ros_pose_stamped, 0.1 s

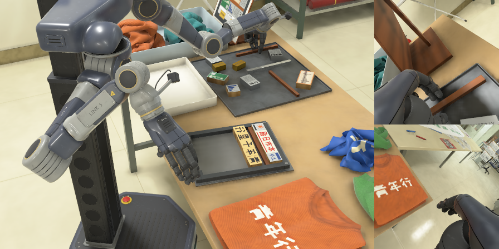R 302 -439 266, 0 0 -100, 82 -57 0, 96, tips 15 -12 123, 21 106 124, 4 106 125, -13 107 122, -28 104 102. L 456 616 22, 0 0 -100, 51 -86 0, 29, tips 15 -24 124, 23 -68 125, 6 -69 125, -10 -40 66, -22 -39 60. Base. Camera 497 -1331 1063, -15 79 -60, 99 16 -4
right_pose: {position: {x: 0.3024, y: -0.4393, z: 0.2663}, orientation: {x: -0.887, y: -0.463, z: -0.001, w: 0.001}}
right_gripper: {position: 0.0960}
right_thumb: {thumb_x: 0.0150, thumb_y: -0.0121, thumb_z: 0.1231}
right_index: {index_x: 0.0211, index_y: 0.1057, index_z: 0.1242}
right_middle: {middle_x: 0.0040, middle_y: 0.1063, middle_z: 0.1253}
right_ring: {ring_x: -0.0125, ring_y: 0.1067, ring_z: 0.1216}
right_little: {little_x: -0.0281, little_y: 0.1044, little_z: 0.1022}
left_pose: {position: {x: 0.4561, y: 0.6159, z: 0.0222}, orientation: {x: 0.964, y: 0.266, z: 0.000, w: 0.001}}
left_gripper: {position: 0.0292}
left_thumb: {thumb_x: 0.0149, thumb_y: -0.0243, thumb_z: 0.1242}
left_index: {index_x: 0.0232, index_y: -0.0675, index_z: 0.1251}
left_middle: {middle_x: 0.0062, middle_y: -0.0695, middle_z: 0.1250}
left_ring: {ring_x: -0.0097, ring_y: -0.0402, ring_z: 0.0663}
left_little: {little_x: -0.0215, little_y: -0.0389, little_z: 0.0597}
base: {forward: 0.0000, left: 0.0000, turn_left: 0.000}

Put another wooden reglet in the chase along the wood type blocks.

right_pose: {position: {x: 0.3024, y: -0.4391, z: 0.2663}, orientation: {x: -0.887, y: -0.462, z: -0.001, w: 0.001}}
right_ring: {ring_x: -0.0126, ring_y: 0.1067, ring_z: 0.1216}
left_pose: {position: {x: 0.4566, y: 0.6168, z: 0.0177}, orientation: {x: 0.964, y: 0.265, z: 0.000, w: 0.001}}
left_gripper: {position: 0.0260}
left_thumb: {thumb_x: 0.0152, thumb_y: -0.0260, thumb_z: 0.1243}
left_index: {index_x: 0.0237, index_y: -0.0659, index_z: 0.1245}
left_middle: {middle_x: 0.0062, middle_y: -0.0685, middle_z: 0.1249}
left_ring: {ring_x: -0.0097, ring_y: -0.0402, ring_z: 0.0654}
left_little: {little_x: -0.0205, little_y: -0.0389, little_z: 0.0598}
base: {forward: 0.0000, left: -0.0001, turn_left: 0.000}
